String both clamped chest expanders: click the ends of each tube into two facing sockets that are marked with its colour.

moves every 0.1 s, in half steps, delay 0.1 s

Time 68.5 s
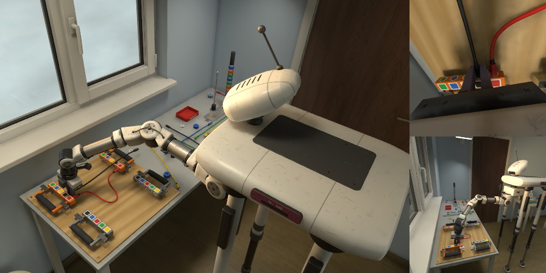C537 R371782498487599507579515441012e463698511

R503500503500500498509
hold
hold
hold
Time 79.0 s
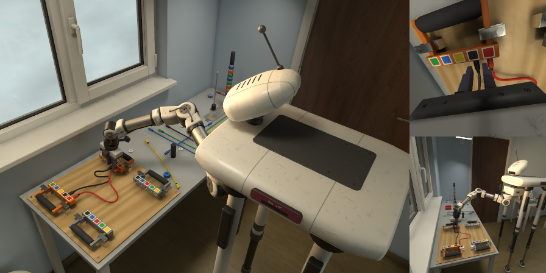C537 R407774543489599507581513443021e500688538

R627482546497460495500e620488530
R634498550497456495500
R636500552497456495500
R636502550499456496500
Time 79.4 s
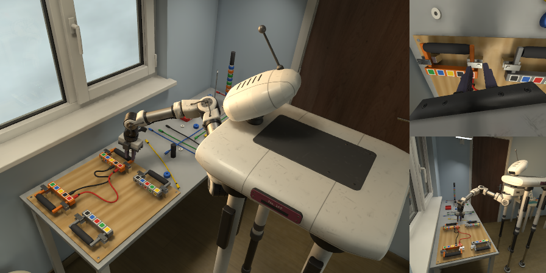C537 R434768553489599502594511469024e530683544

R634504550499456494500
R634510550499456494500
R634514550499456496500
R637516548499456496500
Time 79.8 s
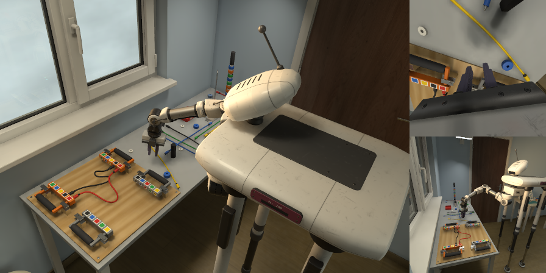C537 R458769562491600500599509495024e547683544

R634516550499456496500
R634516550501456494500
R634516550501456494500
R634516550501456494500
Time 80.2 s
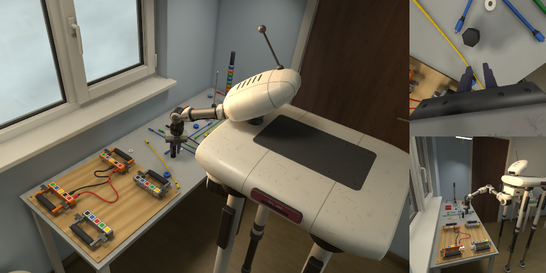C537 R485772572494600498597506525024e567685539

R634516550501456496500
R634516550501456496500
R634514550503456497500
R632514551503456497500
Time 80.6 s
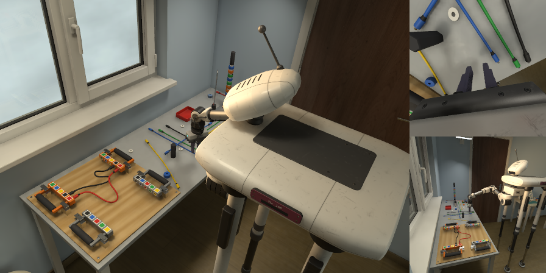C537 R515775583498600498583503556024e585688530

R626514548503458497500
R602512538500466498500
R572508527500474498500
R538504515
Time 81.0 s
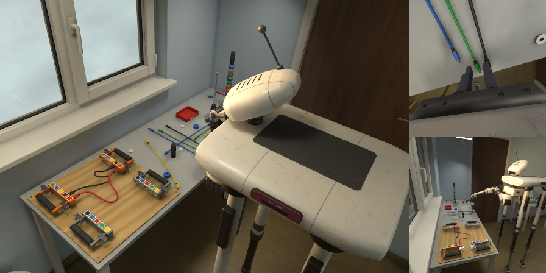C537 R538778592499600499565501576024e593691525

hold
hold
hold
hold
hold
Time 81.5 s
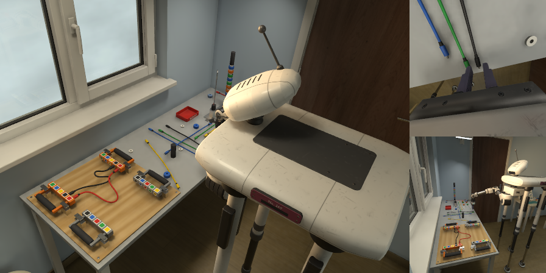C537 R541778593500600500563500578024e593692525

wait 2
R500514498500498500500
R500530498
R501546496
R502554499
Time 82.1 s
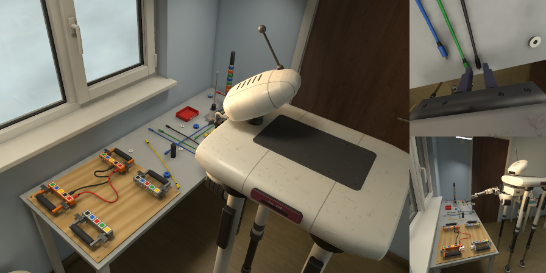C537 R541783593500600500562500579024e593694526

R502550499
R500538500
R502520500
hold
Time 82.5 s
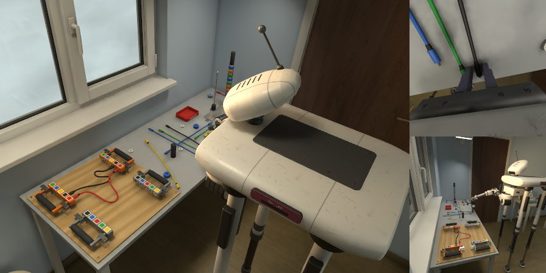C537 R541791592500600500562500579024e592698527

R500502500
hold
hold
R500504500
R500504500500498500476
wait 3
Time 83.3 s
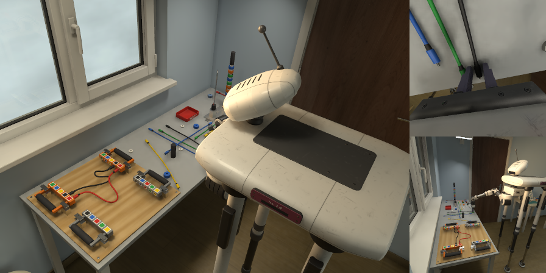C537 R541791592500600500561500579014e593699527

hold
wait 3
R499480504
R494450507
R488408509
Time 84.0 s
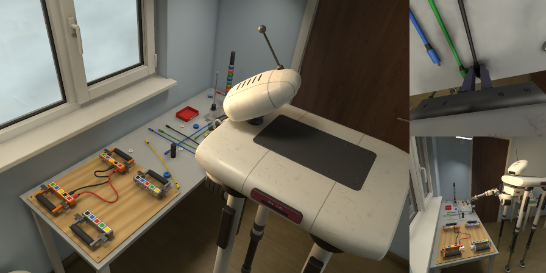C537 R541789593500600500561500579012e592696526

R483380510
R482362514
R480358514
R480358514
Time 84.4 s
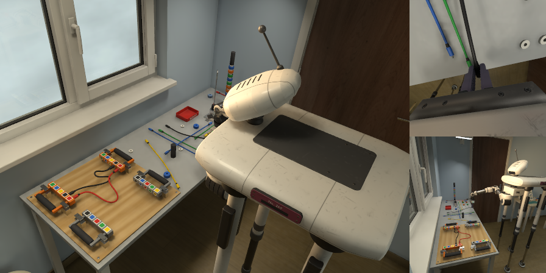C537 R539768595500600500561500579012e591687525

R480358514e483452494
R480360514e484472500
R481360512500502502500e479470503
R481360512e470466507
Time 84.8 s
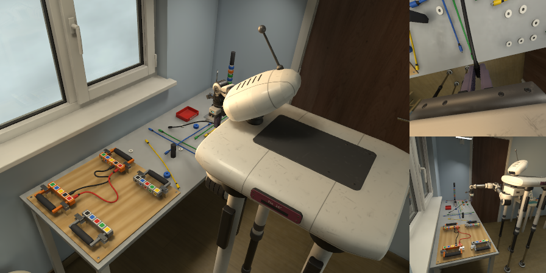C537 R535740598500600500561500579012e587677525

R481360512e464474512
R474364504500504500500e461488520
R466374488499514498500e460492521
R449404455497532495500e470490514
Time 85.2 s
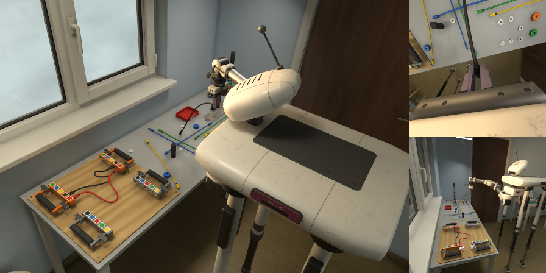C537 R531711600500600500562500578012e581671527

R433442425495550495500e484492507
R426476405493558494500e495500503
R425492398491562496500e500498498
R426500396491562496500e498500501
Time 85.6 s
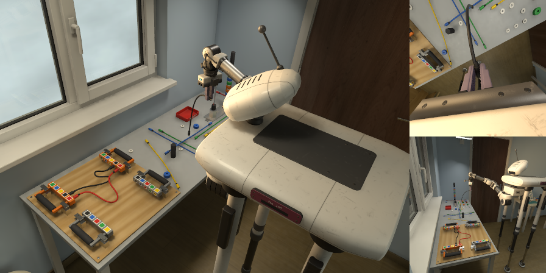C537 R517697584503600496585499552012e577670528

R426500396492562498500e496498501
R424502396492562498500e493498503
R423502398490564500500e488498506
R423500398490564500500e486500509
